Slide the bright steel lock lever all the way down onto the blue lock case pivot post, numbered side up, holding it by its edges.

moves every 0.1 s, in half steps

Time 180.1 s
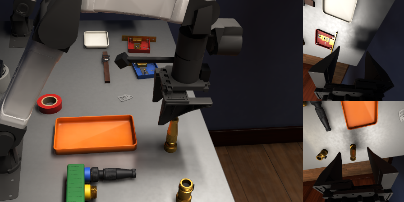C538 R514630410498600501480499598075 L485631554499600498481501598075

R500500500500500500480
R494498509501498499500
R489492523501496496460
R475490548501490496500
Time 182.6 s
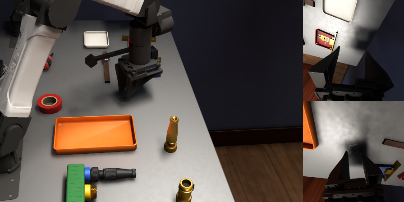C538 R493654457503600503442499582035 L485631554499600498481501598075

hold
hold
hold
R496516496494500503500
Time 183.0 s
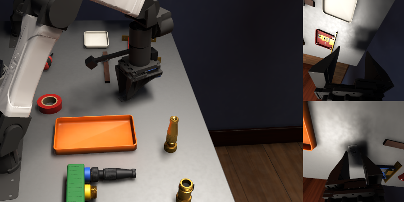C538 R493655458503600503442499581035 L485631554499600498481501598075

R493518493494500506500
R493520493494500506500
R496518496494500503500
R496516496494500503500
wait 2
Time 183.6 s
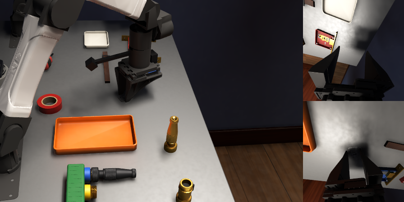C538 R493656457502600502442499582035 L485631554499600498481501598075

R496516496496500504496
hold
R496516496494500503496
hold
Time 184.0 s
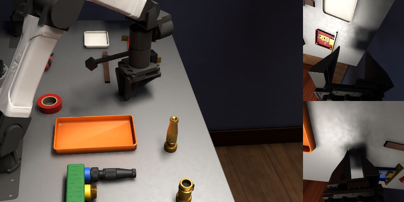C538 R493656457501600502442499581027 L485631554499600498481501598075

R496516493494500503496
hold
R496516493494500503496
hold
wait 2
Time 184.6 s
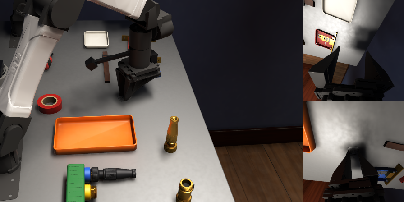C538 R493656457501600502442499581023 L485631554499600498481501598075

R500492497497500500500
R501472501503502497500
R504456504504510496500
R506446508504524496500
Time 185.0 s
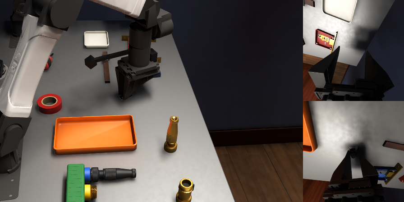C538 R493655457501600502443499582023 L485631554499600498481501598075

R510442521501550499500
R516448532500574500500
R524462546500586503500
R527482558499592504500
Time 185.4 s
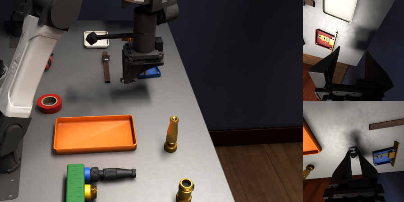C538 R495644463502600503483497599023 L485631554499600498481501598075

R523498565497592506500
R520504565497590506500
R523508568497592503500
R523508570499592501500
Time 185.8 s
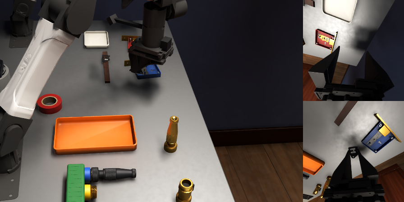C538 R500644476501600502546498589023 L485631554499600498481501598075

R522514569499588501500
R523520565497584500500
R520526554497570500500
R516526541497552500500
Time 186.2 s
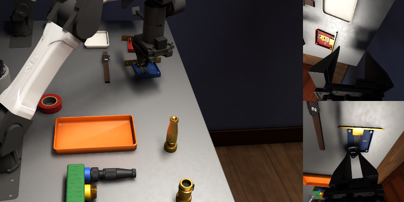C538 R504646487502600502583498555023 L485631554499600498481501598075

R513524527499530501500
R510520518500512500500
R504516510499502499500
hold
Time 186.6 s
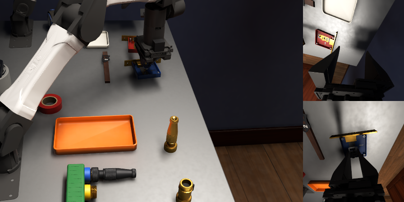C538 R507649492502600502592498539023 L485631554499600498481501598075

hold
hold
R499502507503500497500
R496498507506500494500
R493498504
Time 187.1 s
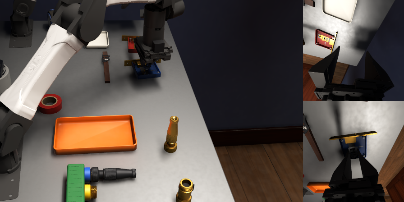C538 R507649492502600503592497539023 L485631554499600498481501598075

R494492503504500496500
hold
R500482506
hold
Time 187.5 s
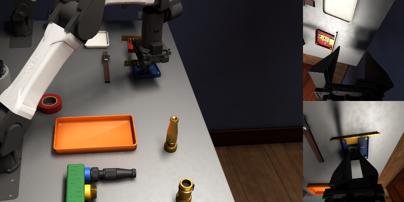C538 R506651492503600504592496540023 L485631554499600498481501598075

hold
R501492499500500497500
R501500493497500497500
R497508494494500500500
R496518496494500503500
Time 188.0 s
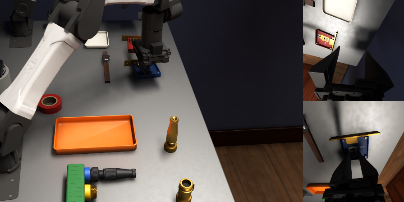C538 R506651491503600502592496540023 L485631554499600498481501598075

R499520496
R500522500496500501500
hold
hold
R501506501500500500500
R503496503501500499500
R503488506503500497500
R503480508504500496500
hold
R506480506
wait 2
R503488506
R504496504501500499500
R503506500500500500500
